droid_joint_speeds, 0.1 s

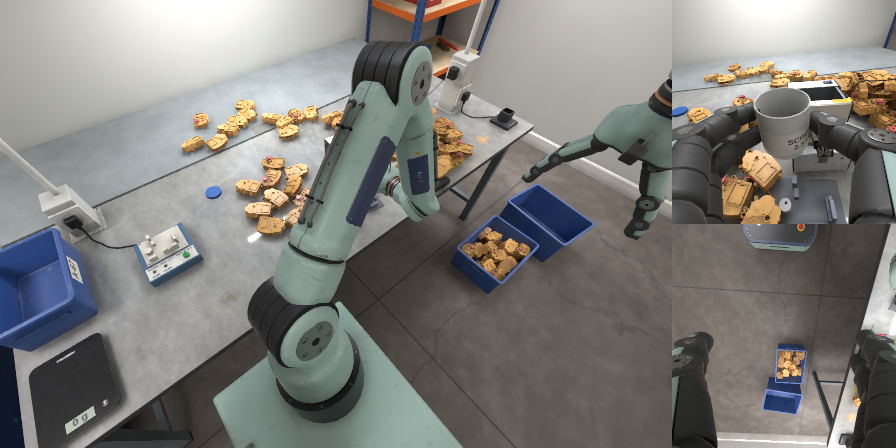R joints -39 43 -7 59 -47 109 -91, 592 51 432, 0 0 -100, 0 100 0, 152, tips 0 -92 177, 15 90 178, -15 90 178. L joints 3 41 -12 123 -137 98 -136, 510 565 203, 11 96 -27, 99 -12 0, 50, tips 0 36 176, 15 -36 178, -15 -36 178. Torso joints 499. Camera 16 58 827, 37 47 -80, 78 -62 0

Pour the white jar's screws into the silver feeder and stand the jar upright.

[-0.01, 0.00, 0.00, 0.00, 0.00, 0.00, 0.00, 0.00, 0.000, 0.000, 0.000, 0.000, 0.000, 0.000, 0.000, 0.000, 0.000, 0.06, -0.04, -0.05, -0.03, -0.06, -0.15, -0.11, 0.77, 0.000, 0.000, 0.000, 0.000, 0.000, 0.000, 0.000, 0.000, 0.000, 0.000]
